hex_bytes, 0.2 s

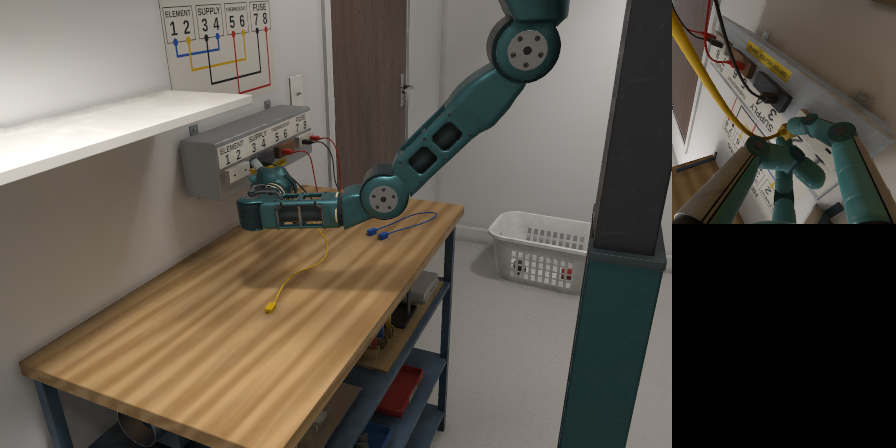R -192 398 1281, -35 -4 93, -93 -2 -35, 20, tips 0 29 104, 11 6 149, -11 7 150. Base. Camera 603, -1 39 92, 100 4 0

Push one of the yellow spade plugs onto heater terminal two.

7FC82782B800800800F6A800800800800800800800800800800800800
